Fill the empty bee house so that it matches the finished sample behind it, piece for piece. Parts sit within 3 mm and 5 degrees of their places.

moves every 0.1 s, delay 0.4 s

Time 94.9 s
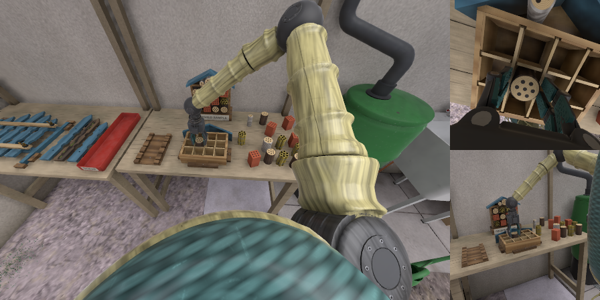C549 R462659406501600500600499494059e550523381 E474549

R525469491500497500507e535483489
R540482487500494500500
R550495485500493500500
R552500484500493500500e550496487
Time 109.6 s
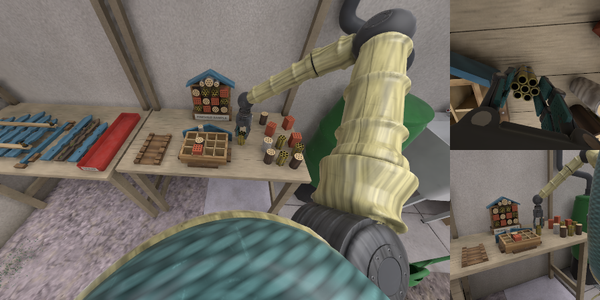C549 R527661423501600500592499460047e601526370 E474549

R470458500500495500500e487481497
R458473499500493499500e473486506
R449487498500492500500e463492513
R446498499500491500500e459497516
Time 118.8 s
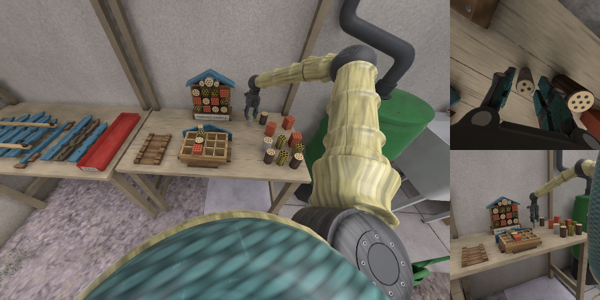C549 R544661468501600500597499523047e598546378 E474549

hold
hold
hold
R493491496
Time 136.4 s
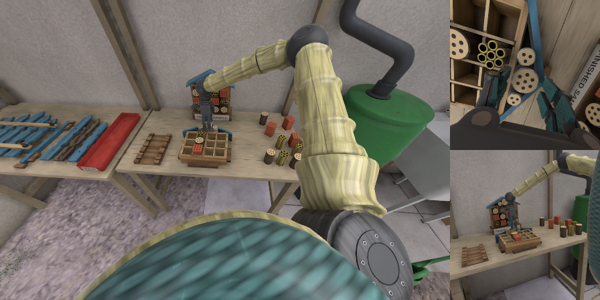C549 R474648438500600500506500600063e564533384 E474549

R555502488499503499500e548499485
R553502488499503499500e547500483
R553501487500503500500e547502481
R554501487500503500500e547504479
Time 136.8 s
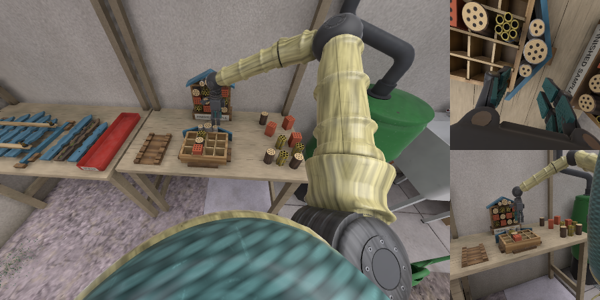C549 R490643435500600501509499600063e578529380 E474549

R556502488500503499500e548507477
R555502488499503499500e549511475
R553501488499502499500e547513474
R553501488500502499500e547515471
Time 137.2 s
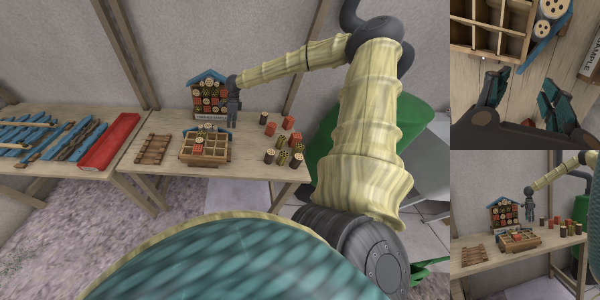C549 R513644430500600501513499599063e599529372 E474549

R555502488500503499500e547519468
R555502488499503499500e547524466
R555501488499503499500
R555501488500503499500
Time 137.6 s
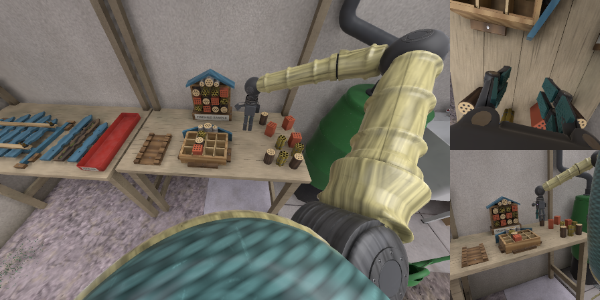C549 R537645425500600500517500599063e621534361 E474549

R550501489500503499500
R543501491
R538501492499502499500
R535504492500502499500
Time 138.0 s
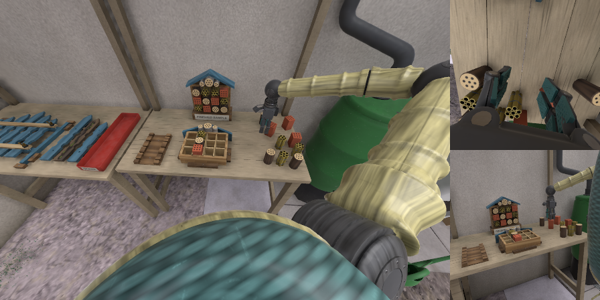C549 R563645419500600500522500598063e647549342 E474549

R534508492500502499500e517563471
R527511493
R516512496
R505508499
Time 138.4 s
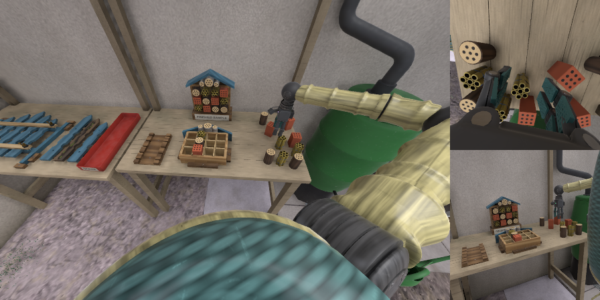C549 R580646416500600500525500597063e660574327 E474549

R500503499
hold
hold
hold
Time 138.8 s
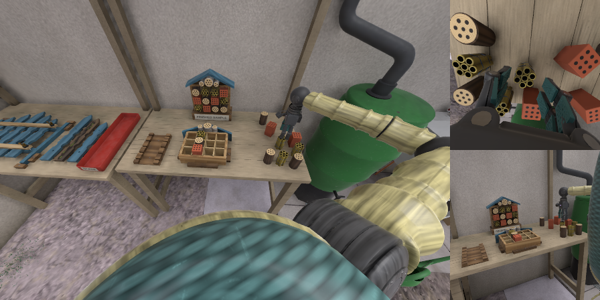C549 R587651414500600500526500597063e661586320 E474549

R497499499
hold
hold
hold
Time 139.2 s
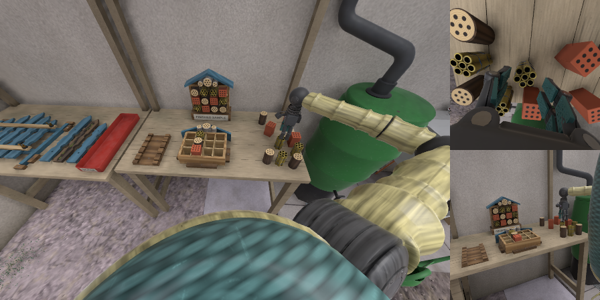C549 R585652413500600500526500597063e660585320 E474549

hold
hold
hold
hold
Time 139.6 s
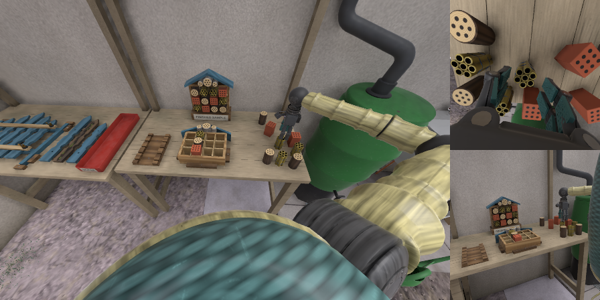C549 R585651413500600500526500597063e660585320 E474549

R501502501
hold
R501502501
hold
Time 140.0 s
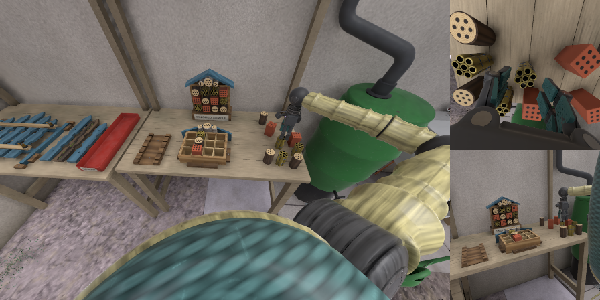C549 R586651413501600500526500597063e661585321 E474549

hold
R500505500
R498510500
R497516499
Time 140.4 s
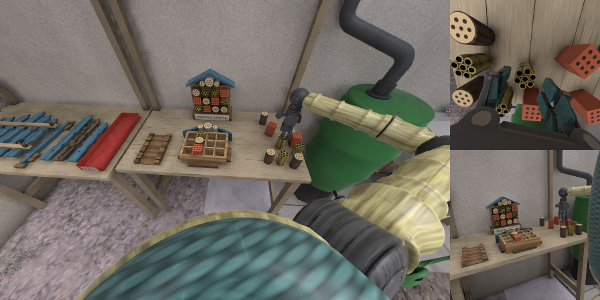C549 R588652414501600500526500597063e663585321 E474549

R498519499
R499517499
R498510499
R498505499
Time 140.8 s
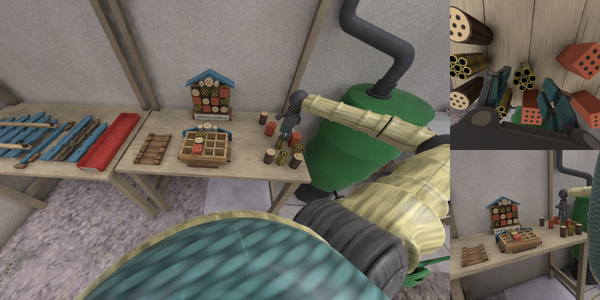C549 R587656414500600500526500597063e662583322 E474549

hold
hold
R498499499500500500478
R499499499
